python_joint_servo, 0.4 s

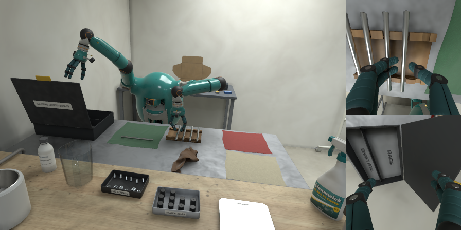R joints 151 11 83 58 77 107 136, 590 -344 360, 25 -25 -93, 97 1 26, 120, tips 0 -69 145, 12 68 147, -12 68 146. L joints 127 79 -90 114 -76 87 -29, 473 235 51, 0 7 -100, 1 -100 -7, 21, tips 0 20 146, 12 -18 147, -12 -19 147. Torso joints 371. Base. Camera 1723 395 621, -92 -15 -36, -17 99 3
right.servo_j([2.635, 0.189, 1.441, 1.005, 1.339, 1.868, 2.379])
right.gripper.move(0.120)
right.move_thumb(0.000, -0.069, 0.145)
right.move_index(0.012, 0.068, 0.147)
right.move_middle(-0.012, 0.068, 0.146)
left.servo_j([2.215, 1.385, -1.565, 1.985, -1.328, 1.515, -0.511])
left.gripper.move(0.021)
left.move_thumb(0.000, 0.020, 0.146)
left.move_index(0.012, -0.018, 0.147)
left.move_middle(-0.012, -0.019, 0.147)
torso.move(0.371)
base.move(0.000, 0.000, 0.000)

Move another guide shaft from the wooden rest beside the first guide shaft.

right.move_thumb(0.000, -0.069, 0.146)
left.servo_j([2.179, 1.378, -1.575, 1.996, -1.362, 1.481, -0.502])
